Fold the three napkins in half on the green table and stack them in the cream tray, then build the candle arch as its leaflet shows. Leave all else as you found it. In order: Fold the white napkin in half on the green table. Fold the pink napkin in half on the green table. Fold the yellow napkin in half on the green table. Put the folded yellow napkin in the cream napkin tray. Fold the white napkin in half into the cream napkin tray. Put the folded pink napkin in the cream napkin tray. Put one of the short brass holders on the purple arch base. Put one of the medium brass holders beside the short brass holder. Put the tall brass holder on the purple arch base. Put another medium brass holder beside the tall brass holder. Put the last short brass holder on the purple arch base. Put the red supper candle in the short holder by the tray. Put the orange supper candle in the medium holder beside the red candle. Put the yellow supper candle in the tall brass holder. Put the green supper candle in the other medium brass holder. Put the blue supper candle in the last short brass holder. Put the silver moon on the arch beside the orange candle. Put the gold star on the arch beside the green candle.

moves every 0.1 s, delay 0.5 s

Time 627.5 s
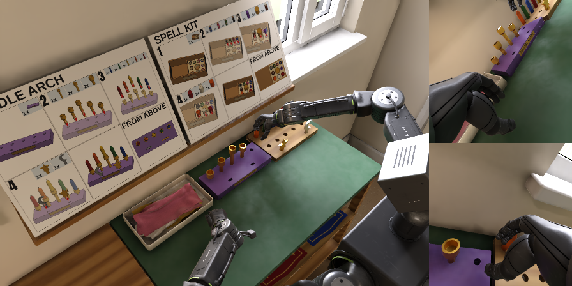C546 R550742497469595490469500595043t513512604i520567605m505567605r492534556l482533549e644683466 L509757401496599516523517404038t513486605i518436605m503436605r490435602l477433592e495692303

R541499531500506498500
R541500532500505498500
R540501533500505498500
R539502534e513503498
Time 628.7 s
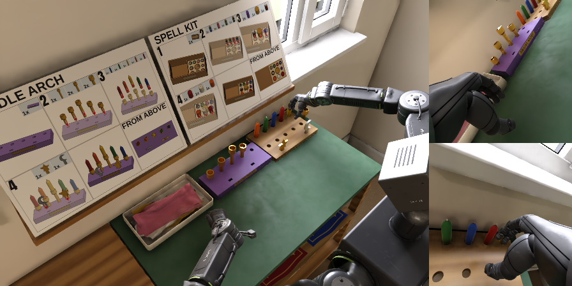C546 R588743529472596495486501599043t513512604i520567605m505567605r492534556l482533549e666686465 L509757401496599516523517404038t513486605i518436605m503436605r490435602l477433592e495692303

R522515526e486510504
R520516525
R518516522
R513511515
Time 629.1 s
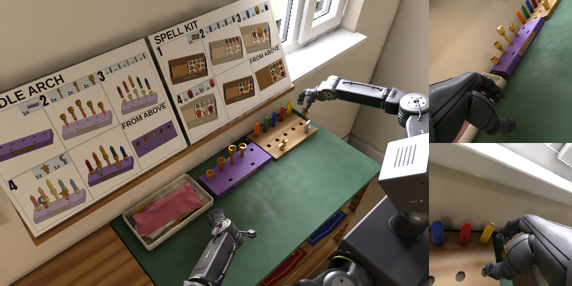C546 R600745541474597497489500599043t513512604i520567605m505567605r492534556l482533549e666689465 L509757401496599516523517404038t513486605i518436605m503436605r490435602l477433592e495692303

hold
hold
hold
R500499499
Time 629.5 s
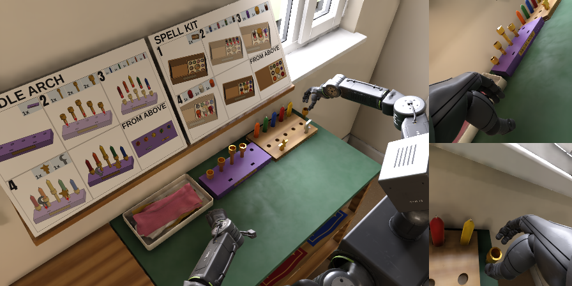C546 R607749549474597497490501599043t513512604i520567605m505567605r492534556l482533549e663692466 L509757401496599516523517404038t513486605i518436605m503436605r490435602l477433592e495692303

hold
hold
hold
hold
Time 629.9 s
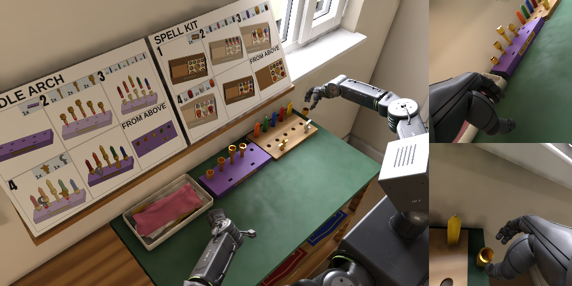C546 R610752553474597497490500599043t513512604i520567605m505567605r492534556l482533549e661695467 L509757401496599516523517404038t513486605i518436605m503436605r490435602l477433592e495692303

hold
R500498498
R499498498
hold
R500499498
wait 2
R500503498
R499506498
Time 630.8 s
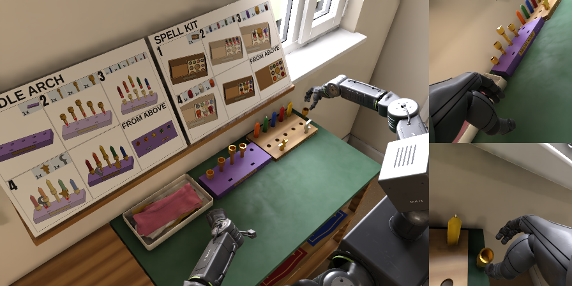C546 R609752553474597497490500600043t513512604i520567605m505567605r492534556l482533549e661695467 L509757401496599516523517404038t513486605i518436605m503436605r490435602l477433592e495692303

R498509499
R498510499t500501500
R498510499i500499500m500499500
R498510499i500500501m500500501
R498510499t500505500i500498500m500498500r500500499l501500500
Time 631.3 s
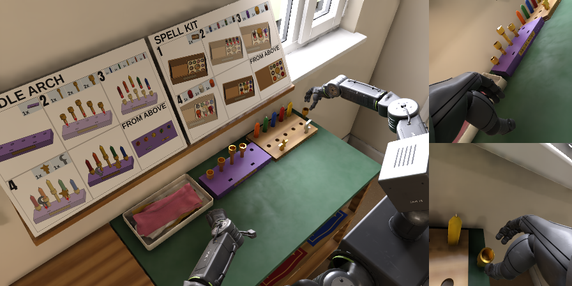C546 R609753553474597497490500600043t513512604i520567605m505567605r492534556l482533549e661695467 L509757401496599516523517404038t513486605i518436605m503436605r490435602l477433592e495692303

R498510498t500501500i500499500m500500501r500500499l501500501
R499511498m500499500r500501500
R499509499r500500501
R499507499t500499500
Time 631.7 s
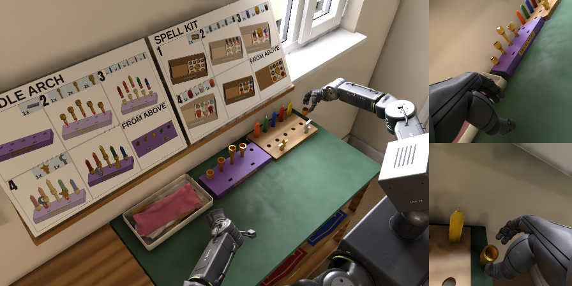C546 R609757553474597497490500600042t513512604i520567605m505567605r492534556l482533549e659697467 L509757401496599516523517404038t513486605i518436605m503436605r490435602l477433592e495692303

hold
hold
hold
Rt500502500i500497500m500497500
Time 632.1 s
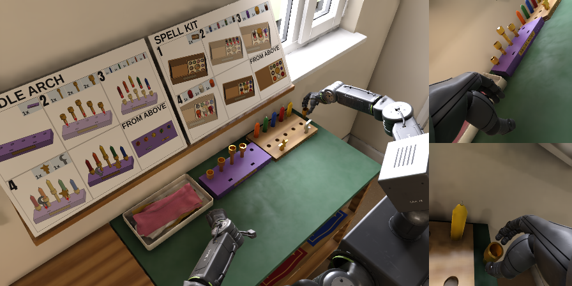C546 R608760553474597497490500600039t513514604i520566605m505566606r492534555l482533550e658699467 L509757401496599516523517404038t513486605i518436605m503436605r490435602l477433592e495692303

Rt500504500i500498500m500498500r500500499
Rt500502500i500498500m500498500
Rt500504500i500497500m500498500
Rt500502500m500497500
Rt500503500
Rt500501500i500498500m500498500
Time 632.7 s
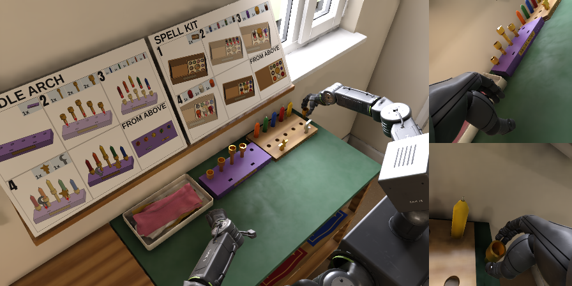C546 R608762553474597497490500600037t513514604i520564605m505564605r492534556l482533550e657700467 L509757401496599516523517404038t513486605i518436605m503436605r490435602l477433592e495692303

Rt500503500i500498500
Rt500508499i500495499m500496499r500500498l500500498
Rt500501500i500499500m500499500r500500501l500499500
Rt500505499i500497499m500497499r500500499l500500499
Rt501509498i499494499m500495499r500500498l500500498
Rt501511497
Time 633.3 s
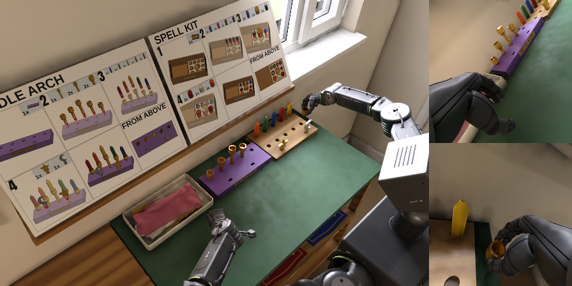C546 R608762553474597497490500600028t513519604i520560605m505560605r492534555l482533550e657700467 L509757401496599516523517404038t513486605i518436605m503436605r490435602l477433592e495692303

Rt501512497i499493499m500494499r500500498l501500498
Rt501509498m500495499r500500498l501500498
Rr500500498
Ri499494499r500500498l500500498
